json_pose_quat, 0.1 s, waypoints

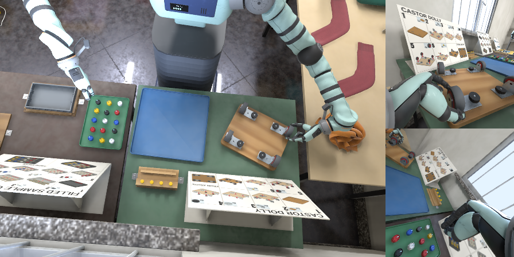R 473 -296 213, 14 8 -99, 81 57 17, 0, tips 9 36 102, 19 38 104, 2 42 106. L 441 477 46, -27 -72 -64, -94 35 0, 34, tips 13 -8 105, 14 -70 106, 5 -38 52. Base. Camera 841 56 1065, -33 2 -94, -13 99 6
{"right": {"position": [0.473, -0.296, 0.213], "rotation": [0.044, 0.459, 0.884, 0.071], "gripper": 0.000, "thumb": [0.009, 0.036, 0.102], "index": [0.019, 0.038, 0.104], "middle": [0.002, 0.042, 0.106]}, "left": {"position": [0.441, 0.477, 0.046], "rotation": [0.350, 0.517, -0.743, 0.241], "gripper": 0.034, "thumb": [0.013, -0.008, 0.105], "index": [0.014, -0.070, 0.106], "middle": [0.005, -0.038, 0.052]}, "base": [0.000, 0.000, 0.000]}

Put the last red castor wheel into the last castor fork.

{"right": {"position": [0.472, -0.296, 0.213], "rotation": [0.041, 0.455, 0.887, 0.073], "thumb": [0.009, 0.037, 0.102], "index": [0.018, 0.037, 0.104], "middle": [0.002, 0.041, 0.106]}, "left": {"position": [0.441, 0.477, 0.047], "gripper": 0.039, "thumb": [0.013, -0.004, 0.105], "index": [0.013, -0.075, 0.106], "middle": [0.005, -0.037, 0.058]}, "base": [0.000, 0.000, 0.001]}
